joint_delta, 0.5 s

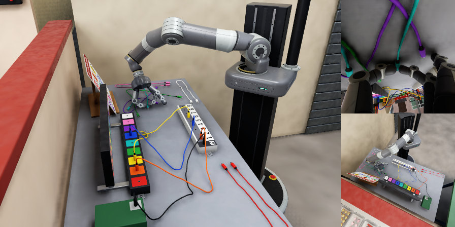R joints 49 73 -48 79 28 107 83, 252 -495 813, 23 49 -84, -67 71 22, 4, tips 0 -16 159, 30 93 177, 0 11 161, -30 93 177. Torso joints 779. Base. Camera 1370 367 1535, -74 -47 -48, -53 85 -1

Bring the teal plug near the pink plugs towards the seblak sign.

R500502500500503496500496t500516489i500500499m500478485r500500500 B500500500
